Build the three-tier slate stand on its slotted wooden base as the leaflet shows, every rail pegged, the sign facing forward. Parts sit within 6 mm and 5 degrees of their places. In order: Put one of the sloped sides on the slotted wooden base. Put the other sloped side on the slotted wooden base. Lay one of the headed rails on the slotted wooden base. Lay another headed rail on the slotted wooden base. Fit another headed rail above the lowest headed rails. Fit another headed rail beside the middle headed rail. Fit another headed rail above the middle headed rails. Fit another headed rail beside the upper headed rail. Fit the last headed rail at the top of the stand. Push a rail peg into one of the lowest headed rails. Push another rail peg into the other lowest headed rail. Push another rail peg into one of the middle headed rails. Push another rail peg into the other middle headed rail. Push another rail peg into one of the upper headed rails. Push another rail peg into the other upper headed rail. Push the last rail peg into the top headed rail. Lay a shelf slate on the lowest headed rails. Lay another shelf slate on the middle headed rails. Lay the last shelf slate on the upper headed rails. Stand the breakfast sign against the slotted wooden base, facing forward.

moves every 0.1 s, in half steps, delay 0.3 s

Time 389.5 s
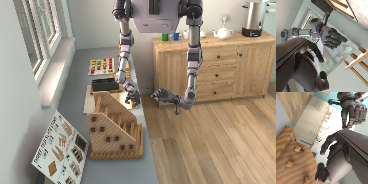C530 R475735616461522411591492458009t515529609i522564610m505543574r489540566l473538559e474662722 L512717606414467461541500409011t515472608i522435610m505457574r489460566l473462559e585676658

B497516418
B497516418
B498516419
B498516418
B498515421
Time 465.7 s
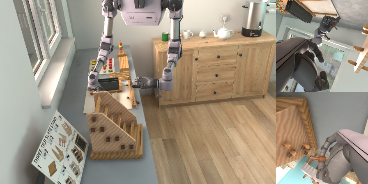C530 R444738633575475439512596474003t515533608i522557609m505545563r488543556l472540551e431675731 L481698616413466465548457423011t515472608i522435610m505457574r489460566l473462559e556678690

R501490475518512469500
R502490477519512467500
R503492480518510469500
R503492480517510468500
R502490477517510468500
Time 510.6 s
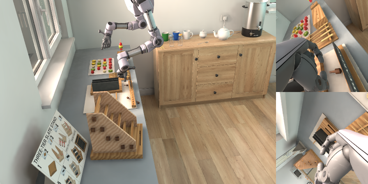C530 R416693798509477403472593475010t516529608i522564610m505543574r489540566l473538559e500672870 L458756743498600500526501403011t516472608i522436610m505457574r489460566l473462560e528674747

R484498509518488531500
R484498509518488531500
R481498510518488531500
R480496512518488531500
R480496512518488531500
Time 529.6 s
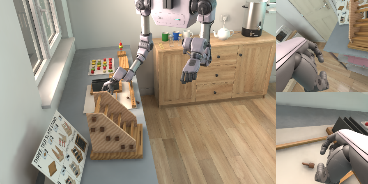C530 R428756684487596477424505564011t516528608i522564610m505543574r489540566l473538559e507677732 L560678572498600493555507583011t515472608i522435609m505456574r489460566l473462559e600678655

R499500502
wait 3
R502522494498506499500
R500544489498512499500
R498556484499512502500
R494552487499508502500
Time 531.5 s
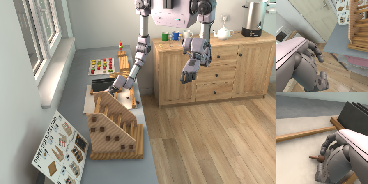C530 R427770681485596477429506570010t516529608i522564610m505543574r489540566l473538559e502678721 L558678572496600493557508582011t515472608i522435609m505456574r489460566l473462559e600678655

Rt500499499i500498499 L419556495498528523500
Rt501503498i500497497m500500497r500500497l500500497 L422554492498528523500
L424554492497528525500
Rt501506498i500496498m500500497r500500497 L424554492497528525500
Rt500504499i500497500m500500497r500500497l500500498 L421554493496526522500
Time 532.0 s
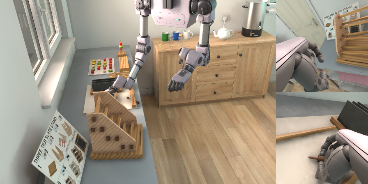C530 R427770681485596477429506570004t515532609i522558610m505543574r489540566l473538559e502678721 L541690571480598494570519569011t515472608i522435609m505456574r489460566l473462559e597678657

Rt500502499i500498500m500500497r500500497l500500498 L420554491496528522500
Rt500501500m500500497l500500498 L420556491497528525500
Rr500501498l500501499 L423554490497528525500
Rr500501499 L422556492498528523500
R500490500 L420556491498528523500
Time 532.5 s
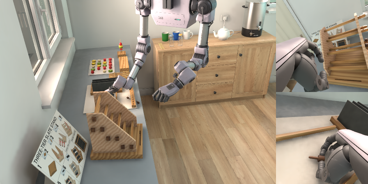C530 R427770681485596477429506570003t515533608i522558610m505543569r489540561l473538555e502678721 L517706569458591500580537546011t515472608i522435609m505456574r489460566l473462559e593678650

R500478500t501503499i500497499r500500501 L423554490496528522500
R500474500 L439542492497522518500
R500472500 L455530494499516513500
R500462500 L477514498500508506500
R503450499502496501500
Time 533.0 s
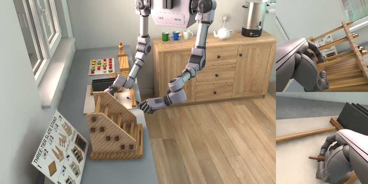C530 R427769681485596477429506570003t515532608i522558610m505543567r488541559l473539554e502678722 L498719567443581510580553527011t515472608i522435609m505456574r489460566l473462559e583674632

R505442491504484501500
R510436480506472502500
R511436476506466502500
R514438475507464505500t501504498i500496498r500501499
R511442476507464505500m500501499l500500499
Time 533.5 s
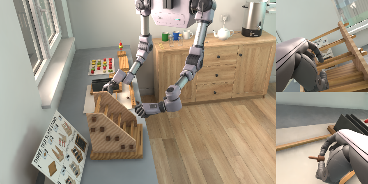C530 R427757681486596477425504566003t515533608i522558610m505543567r489541560l473539554e506678728 L490724566438577515578560519011t515472608i522435609m505456574r489460566l473462559e578670624

R512442475505462504500t501505499m500501498r500501498l500501498
R512442475505462504500t501504499r500501498
R511442476507462505500t501502500i500497499r500500499
R512442475507462503500m500500501r500499501l500499501
R512440475506464502500t500502499
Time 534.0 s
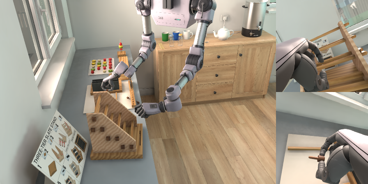C530 R431740674490597479408499539003t515533608i522557610m505544566r488542559l473539553e513676734 L490724566438577515578560519011t515472608i522435609m505456574r489460566l473462559e578670624

R514440475505464504500t500503499m500500502l500499502
R513442477507462505500
R512442475507462505500
R510440474507462503500
R512442475506462502500
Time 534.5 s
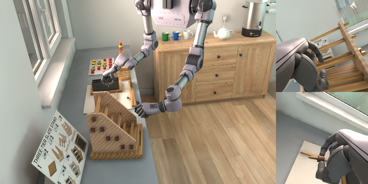C530 R434724668493598482400494506003t515533608i522557610m505544567r488541559l473539554e517675736 L490724566438577515578560519011t515472608i522435609m505456574r489460566l473462559e578670624

R512442475505464504500
R514440475507462505500
R514440475507462503500
R511442476507464503500
R512442475505464504500
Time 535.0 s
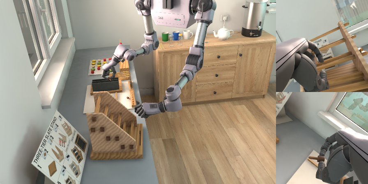C530 R437709661495599486405491471003t515533608i522557610m505544568r488541559l473539555e518675735 L490724566438577515578560519011t515472608i522435609m505456574r489460566l473462559e578670624

R514442475506462502500
R514442475507462503500
R511440476507462505500
R512442475506464502500r500500501 L501500498
R510448478506468502500
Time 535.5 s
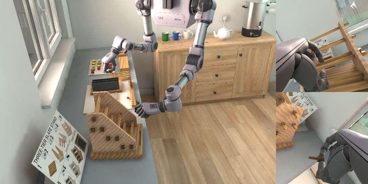C530 R441693655495599490421490440003t515533608i522557610m505544568r488541559l473539555e514677729 L490724566438577515578560519011t515472608i522435609m505456574r489460566l473462559e578670624

R509454482506472502500
R506474490504484501500
hold
hold
Rt501503499
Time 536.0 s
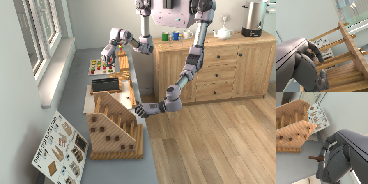C530 R444680649494600494441492419003t515533608i522557610m505544568r488541560l473539555e506678719 L490724566438577515578560519011t515472608i522435609m505456574r489460566l473462559e578670624

B500499500
B501493504
B503483512
B505470522
L495500502 B507459529
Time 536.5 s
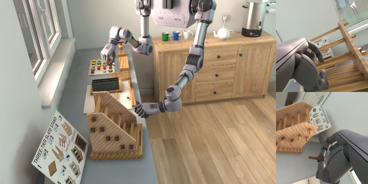C530 R444678649494600495445493417003t515533608i522557610m505544568r488541560l473539555e505678718 L490724566438577514578560519011t515472608i522435609m505456574r489460566l473462559e578670624

B509449536
B511442541
B512437545
B513436546
B512437545
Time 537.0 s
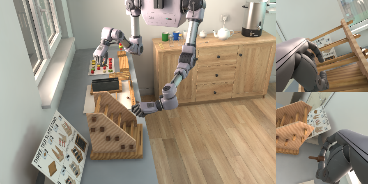C530 R431678645495600495453493412003t515533608i522557610m505544568r488541560l473539555e487678720 L484724568437577508576560526011t515472608i522435609m505456574r489460566l473462559e568670632

B512440542
B510446538
B509452534
B507462527
B505474519
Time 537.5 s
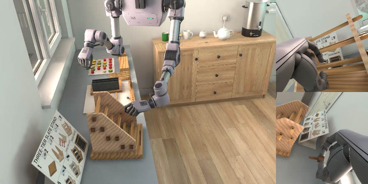C530 R408678637495600494468493405003t515533608i522557610m505544568r488541560l473539555e452678720 L474724569436577498570560538011t515472608i522435609m505456574r489460566l473462559e546670647

B502487510
hold
hold
hold
hold
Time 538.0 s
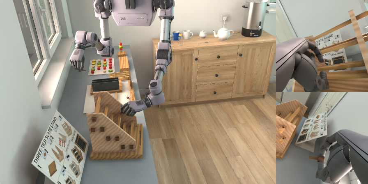C530 R399678632496600493476493403003t515533608i522557610m505544568r488541560l473539555e433678718 L469724569436577493567560544011t515472608i522435609m505456574r489460566l473462559e534670653

hold
R501502498500498500500
R507510494501488503500
R513518488502476507500
R519524484501468509500
R522526483499464508500
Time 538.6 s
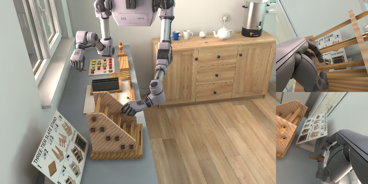C530 R399678632496600493476493403003t515533608i522557610m505544568r488541560l473539555e433678718 L469724569436577493568560543011t515472608i522435609m505456574r489460566l473462559e534670653

R524526483499462508500
R524528483496462509500
R524528481495462509500
R524526483495464509500
R524526483492464510500i500496498
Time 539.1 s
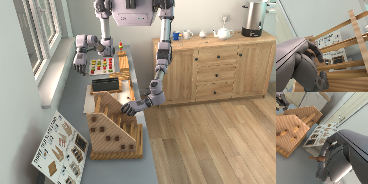C530 R404684628491599492505492400003t515533608i522557610m505544568r488541560l473539555e434678718 L469724569436577493567560543011t515472608i522435609m505456574r489460566l473462559e534670653

R526526482492464510500i500497498
R528526483490464509500i500496498r500500499
R526524482488464508500t501504499m500500499l500500499
R526526482486464508500t501505498m500500498r500501498l500501498
R528526483486464510500i499495497m500500497r500501498
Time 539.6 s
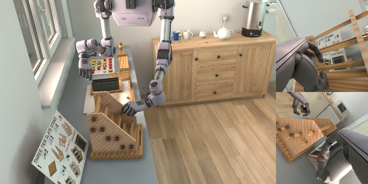C530 R410691623486597482539489409003t515533608i522557610m505544568r488541560l473539555e436678719 L469724569436577493567560543011t515472608i522435609m505456574r489460566l473462559e534670653

R530522484484468509500m500500497r500501498l500501498
R531522482482468508500r500501498
R530522484480468507500m500501498
R530522484479468509500l500501499
R530522484477470509500
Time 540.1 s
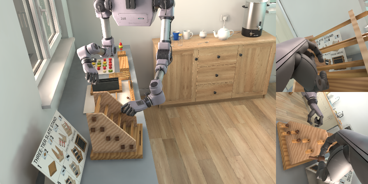C530 R418697617486593466567484428003t515533608i522557609m505544565r488542558l472540553e437678720 L469724569436577493567560543011t515472608i522435609m505456574r489460566l473462559e534670653

R532520482475472510500
R531520482473474509500
R532518482473474509500
R530516484470476510500
R530514484469478509500
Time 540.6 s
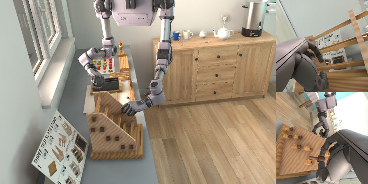C530 R426703612491583445586479453003t515533608i522557609m505545563r488543557l472541551e438678721 L469724569436577493567560543011t515472608i522435609m505456574r489460566l473462559e534670653

R530514484466480511500
R527514485466484511500
R527512485465488512500i500496498
R525510486465490512500
R522510487465492514500t502503499m500499501l500499500
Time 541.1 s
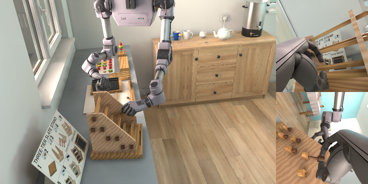C530 R434706607497567426594477476003t515533608i522557609m505545563r488543556l472541551e439678722 L469724569437577493568560543011t515472608i522435609m505456574r489460566l473462559e534670653

R519512490465496514500t501503499i500497499m500499502r500499501l500499501
R516512491467500513500t501502499i500498499m500499503r500499502l500499502
R511508494474502512500m500499503r500499503l500499503
R504504495485500507500m500500503
hold
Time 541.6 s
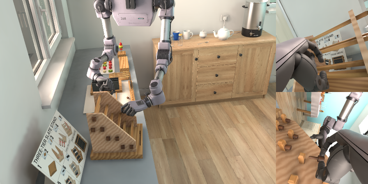C530 R441708602499536407599485493003t516533608i522557609m505545564r488543557l472540551e440678724 L469724569436577493567560543011t515472608i522435609m505456574r489460566l473462559e534670653

hold
hold
hold
hold
R501500498
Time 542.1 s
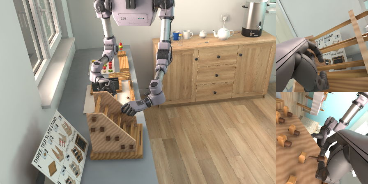C530 R442709601497524403599489494003t516532608i522557610m505544568r488542560l473539554e440678724 L469724569436577493567560543011t515472608i522435609m505456574r489460566l473462559e534670653

R503500499
hold
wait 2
R501500481499500504500
R500502466496500505500
R499508470
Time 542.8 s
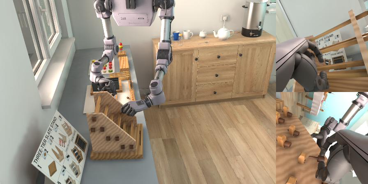C530 R442709601497524403599489494003t516532608i522557610m505544568r488542560l473539554e441678724 L469724569436577493567560543011t515472608i522435609m505456574r489460566l473462559e534670653

R498512489
R498510499
hold
hold
hold
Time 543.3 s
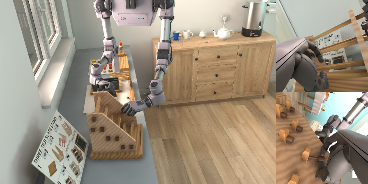C530 R442711596496523403599491494003t516532608i522557610m505544568r488542560l473539554e440678719 L469724569436577493567560543011t515472608i522435609m505456574r489460566l473462559e534670653

R496510500
R493520502502500501500
R493524502501500498500
R496522500
R497514501501500498500
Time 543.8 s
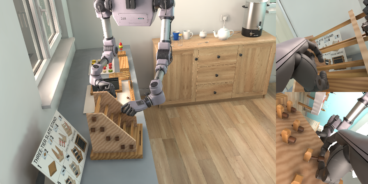C530 R442712596496523403599491494003t516532608i522557610m505544568r488542560l473539554e440678719 L469724569436577493567560543011t515472608i522435609m505456574r489460566l473462559e534670653

hold
hold
R500502500
Rt500501500i500499500
R500500500t500499500i500501500
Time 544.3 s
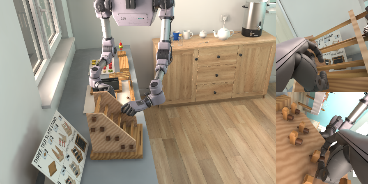C530 R441716596496523403599490494004t516532608i522558610m505544568r488542560l473539554e437678718 L469724569436577493567560543011t515472608i522435609m505456574r489460566l473462559e534670653

hold
Rt500499500i500501500
Rt500499500i500501500
Rt500496500i500503500
Ri500503500
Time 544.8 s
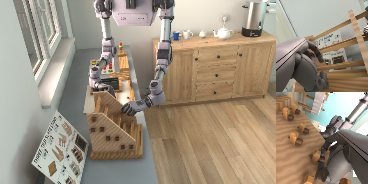C530 R441716596496523403599490494005t516531608i522559610m505544568r488542560l473539554e437678718 L469724569436577493567560543011t515472608i522435609m505456574r489460566l473462559e534670653

Rt500498500i500504500m500500502r500499502l500499502
Rt500501500m500499504r500499504l500499503
Rm500499505r500499505l500499504
Rr500499504
Rm500500503l500500502
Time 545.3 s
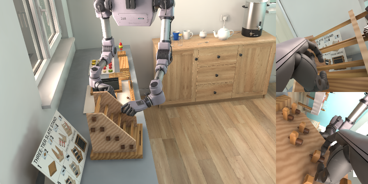C530 R441716596497523403599490494010t515528608i522562610m505544568r488542560l473539555e437678718 L469724569436577493567560543011t515472608i522435609m505456574r489460566l473462559e534670653

hold
R499500502r500500501
R499498513
R501496526
R501494537
R502492539
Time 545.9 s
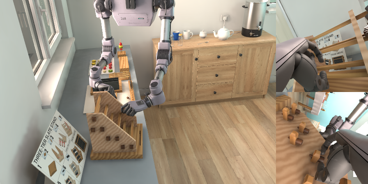C530 R441716596496523403599490494009t516529608i522564610m505543574r489540566l473538559e437678718 L469724569436577493567560543011t515472608i522435609m505456574r489460566l473462559e534670653

R501492537
R501494530
R500498517
R500500504
hold
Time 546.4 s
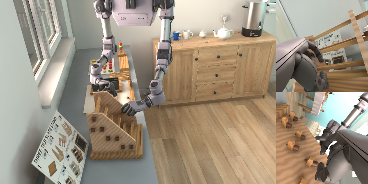C530 R441714606496523403599490494009t516529608i522564610m505543574r489540566l473538559e438678727 L469724569436577493567560543011t515472608i522435609m505456574r489460566l473462559e534670653

hold
hold
Rt499497504i500504505
Rt499486512i501517514
Rt499471516i502532516
Rt500464510i503532509
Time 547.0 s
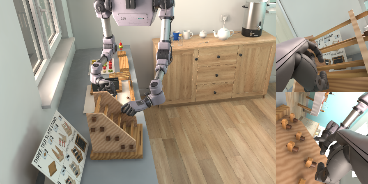C530 R441714607497523403599490494009t516529608i522564610m505543574r489540566l473538559e438677729 L469724569436577493567560543011t515472608i522435609m505456574r489460566l473462559e534670653

Rt501473503i502523500
hold
Rt500495499
hold
hold
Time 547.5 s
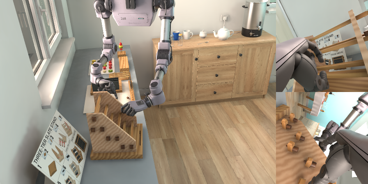C530 R441714607497523403599490494067t515491624i526602626m505543574r489540566l473538559e438677729 L469724569436577493567560543011t515472608i522435609m505456574r489460566l473462559e534670653

R498504510505506493500t500502500i500499500 L516488508502494494500
R495510519512512485500t500505501i499495500 L536474518505486491500
R493518529517516479500t500508501i499493500 L555460530508480486500
R493518529517516477500t500510501i499493499 L565450531509476482500
R491516529519518477500t500511500 L571442533510472480500
R491516529519518479500t500511500i500495499 L572444536510470480500
R491518529519518477500t500511500i499493500 L573446534510470480500
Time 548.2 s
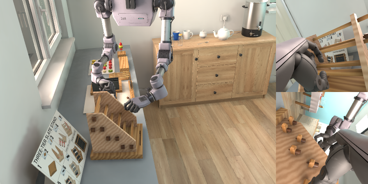C530 R440716611492531405597481486062t515493624i525596627m505543574r489540566l473538559e439677733 L476719572442581491567554551011t515472608i522435609m505456574r489460566l473462559e536675664

R491518529517518477500t500511500i499490500 L573444532510472480500
R493514525516516480500t500511500i499489500 L571446533510472480500
R495512519514514486500t500510500i499489500 L573446534510472478500
R496508511507508492500t500508500i499489500 L573446534510472478500
Rt500507500i499489500 L571446532510472478500
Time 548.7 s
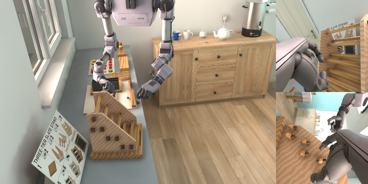C530 R437722619486549414588466466039t515510624i524585626m505543574r489540566l473538559e441675740 L496704581461591485559537572011t515472608i522435609m505456574r489460566l473462559e540678684

Rt500508500i500494500 L573444532510472478500
Rt500508500i500494500 L573446532510472478500
Rt500503500 L571450532510474480500
L568450530512474481500
Rt500505498i499493498m500500499r500500499l500500499 L557458524511478483500
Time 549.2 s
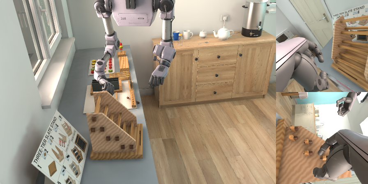C530 R436724621485555418583462459018t515523625i522569626m505543574r489540566l473538559e442674742 L516690590482597486543521588011t515472608i522435609m505456574r489460566l473462559e542678692

Rt500502500i500499500m500501500r500500501l500500501 L541470516507484488500
Rm500500501r500500501 L522486509503492493500
Rm500500501r500500501
L500500500
Rr500500499
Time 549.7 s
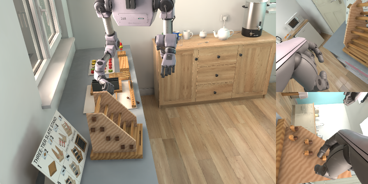C530 R436724621485555418583462459009t515529624i522562625m505543574r489540566l473538559e442674742 L531679597497600491527509596011t515472608i522435609m505456574r489460566l473462559e545678690

B500501499
B498506492
B495514479
B491524465
B489533452
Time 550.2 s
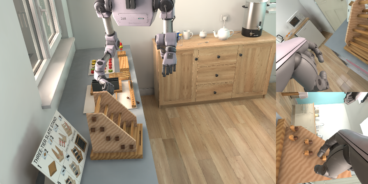C530 R436724621484555418583462459010t515528625i522564626m505544575r489540566l473538560e443674742 L533678598500600492525508597011t515472608i522435609m505456574r489460566l473462559e545678690

B486541440
B485546432
B484550427
B484551425
R501500498500502500500 B485549427
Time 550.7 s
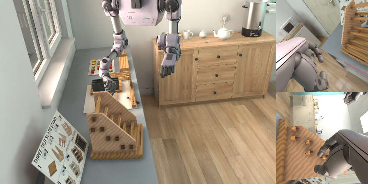C530 R439724631473555421576462448010t515528625i522564626m505544575r489540566l473538560e462674749 L531678594499600492538508592011t515472608i522435609m505456574r489460566l473462559e555678683

B486546432
B487541440
B489532452
B492524464
B495514479
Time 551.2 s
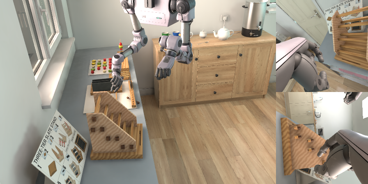C530 R447724648453555431559462429010t515528625i522564626m505544575r489540566l473538560e500674756 L526678587497600493561508579011t515472608i522435609m505456574r489460566l473462559e572678667

hold
hold
hold
hold
hold
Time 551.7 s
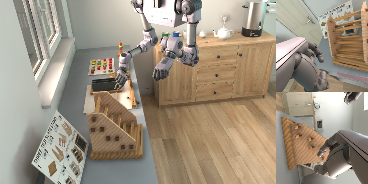C530 R451724653445555437550462423010t515528625i522564626m505544575r489540566l473538560e517674755 L523678584496600493570508571011t515472608i522435609m505456574r489460566l473462559e579678658

hold
R502506511502506490500
R505512521503514480500
R505516527504518472500
R504518529505518470500
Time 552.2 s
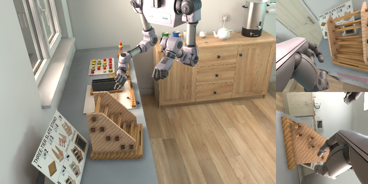C530 R451724654445555437551462423010t515528625i522564626m505544575r489540566l473538560e517674755 L523678585496600493570508571011t515472608i522435609m505456574r489460566l473462559e579678659

R505520532505520470500
R505520532506520468500
R505520532506520468500
R503518531505520470500
R505518532505520470500
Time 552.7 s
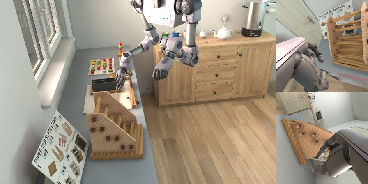C530 R452728660451568446531456416010t515528625i522564626m505544575r489540566l473538560e521672758 L523678585496600493570508571011t515472608i522435609m505456574r489460566l473462559e579678659

R505520532505520470500
R503520531505520470500
R503520531505520470500
R503520531506520468500
R503520531506520468500
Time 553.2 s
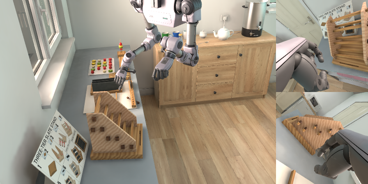C530 R454734669464583458502455411010t515528625i522564626m505544575r489540566l473538560e524670760 L523678585496600493570508571011t515472608i522435609m505456574r489460566l473462559e579678659

R502520533505520470500
R504522534505520470500
R504522534506520468500
R503522531506520468500
R500520532505520470500
